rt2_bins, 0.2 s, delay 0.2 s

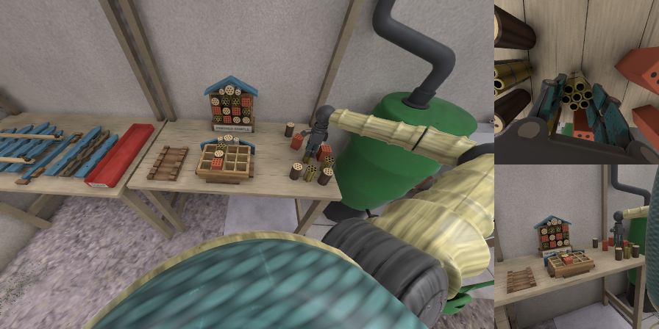R 551 -639 86, 0 0 -100, 75 -66 0, 46. Head -26 49. Camera 120 -35 736, 58 -29 -76, -44 -90 0

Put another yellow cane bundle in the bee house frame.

0 131 136 130 128 128 128 163 128 128
